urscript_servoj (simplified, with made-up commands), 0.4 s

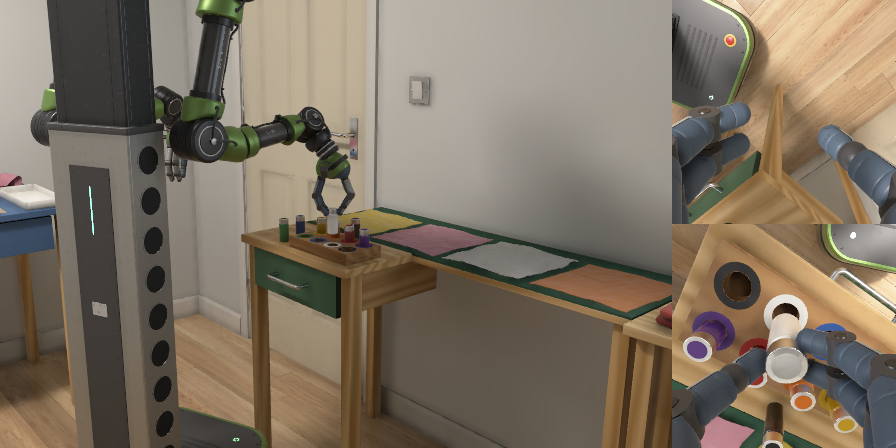R joints 15 -23 120 -35 -77 -119, 325 -350 909, 0 0 -100, -28 96 0, 18, tips 0 -18 145, 12 17 146, -12 17 146. L joints -12 -25 129 -21 -70 -147, 359 200 953, 0 0 -100, 94 34 0, 45, tips 0 32 146, 12 -30 147, -12 -30 147. Torso joints 744. Base. Camera -1338 -1252 1337, 86 46 -24, 47 -88 0
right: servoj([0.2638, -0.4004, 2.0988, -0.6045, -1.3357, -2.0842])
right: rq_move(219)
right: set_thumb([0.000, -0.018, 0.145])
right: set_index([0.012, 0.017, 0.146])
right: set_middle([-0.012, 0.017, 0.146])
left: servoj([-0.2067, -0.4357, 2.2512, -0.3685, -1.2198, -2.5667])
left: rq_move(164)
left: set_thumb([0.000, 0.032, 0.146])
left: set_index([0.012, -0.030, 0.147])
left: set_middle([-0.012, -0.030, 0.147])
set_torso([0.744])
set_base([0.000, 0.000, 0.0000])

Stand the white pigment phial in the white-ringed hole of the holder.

right: servoj([0.2636, -0.4002, 2.0485, -0.6116, -1.2950, -2.0552])
right: rq_move(249)
right: set_thumb([0.000, -0.007, 0.141])
right: set_index([0.012, 0.007, 0.143])
right: set_middle([-0.012, 0.008, 0.143])
left: rq_move(163)
left: set_index([0.012, -0.031, 0.147])
left: set_middle([-0.012, -0.031, 0.147])
